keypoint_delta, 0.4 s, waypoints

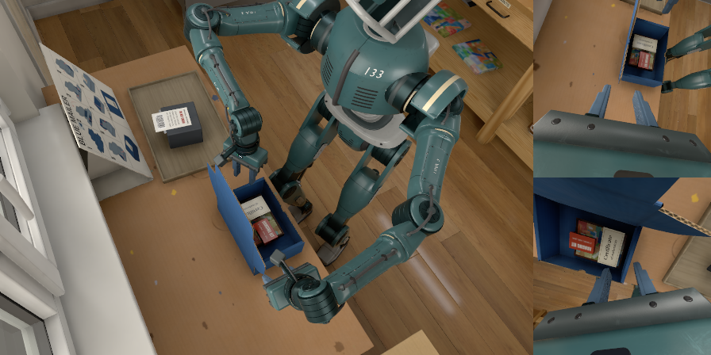R 3 1000 629, 0 100 -10, -84 6 54, 40. L 82 937 324, -29 81 51, 87 1 49, 40. Base. Camera 1156, 5 85 53, 100 -6 0

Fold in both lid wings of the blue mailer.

R484467539520497511501497452 L500500500 B500500500
